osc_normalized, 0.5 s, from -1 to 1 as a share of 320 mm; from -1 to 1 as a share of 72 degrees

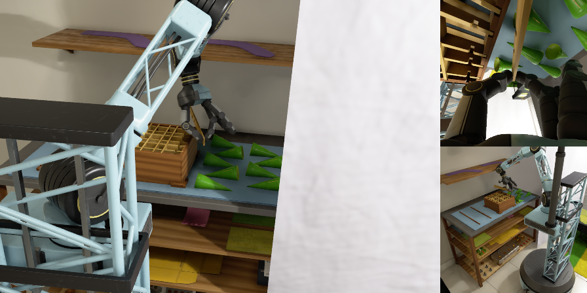R 661 -180 160, -31 -28 -91, 36 -92 16, 0, tips 0 -12 175, 30 103 173, 0 11 177, -30 99 175. Base. Camera -720 -345 781, 90 7 -43, 9 -99 4

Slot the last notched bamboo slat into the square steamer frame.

[-0.188, 0.225, 0.073, 0.020, 0.169, -0.260, 1.00, 0.000, 0.000, 0.000, 0.000, 0.000, 0.000, 0.000, 0.000, 0.000, 0.000, 0.000, 0.000, 0.000, 0.000, 0.000]
